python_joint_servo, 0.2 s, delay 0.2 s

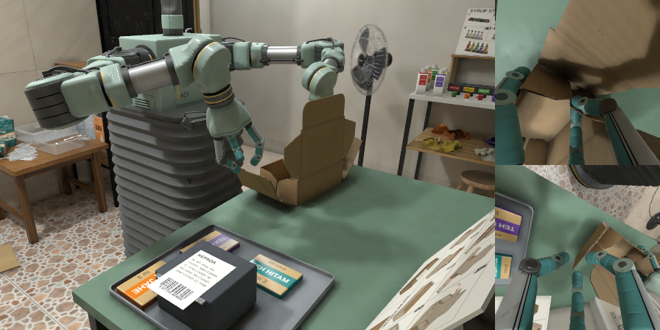R joints 88 58 -74 109 133 -101 -1, 479 -237 144, 10 35 -93, 8 93 35, 30, tips 0 -23 147, 20 11 146, -20 11 147. L joints 94 27 -99 102 110 -94 -16, 527 90 45, 18 -2 -98, 51 86 8, 50, tips 0 -2 142, 73 -40 144, -11 -10 140. Torso joints 293. Base. Camera 958 -859 454, -56 74 -38, 80 60 1
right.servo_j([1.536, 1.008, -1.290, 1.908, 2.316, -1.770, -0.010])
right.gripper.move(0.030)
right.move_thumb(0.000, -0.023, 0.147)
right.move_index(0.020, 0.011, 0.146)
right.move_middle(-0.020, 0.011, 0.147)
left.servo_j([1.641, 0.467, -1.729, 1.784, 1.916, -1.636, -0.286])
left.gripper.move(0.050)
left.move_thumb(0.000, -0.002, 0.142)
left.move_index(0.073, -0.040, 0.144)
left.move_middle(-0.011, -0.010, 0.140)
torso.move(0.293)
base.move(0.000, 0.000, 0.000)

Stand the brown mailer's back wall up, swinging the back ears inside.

right.servo_j([1.532, 1.017, -1.290, 1.878, 2.360, -1.780, -0.045])
right.move_index(0.020, 0.011, 0.147)
left.servo_j([1.640, 0.467, -1.729, 1.787, 1.911, -1.634, -0.282])
left.gripper.move(0.035)
left.move_thumb(0.000, -0.021, 0.125)
left.move_index(0.054, -0.029, 0.150)
left.move_middle(0.006, 0.005, 0.126)
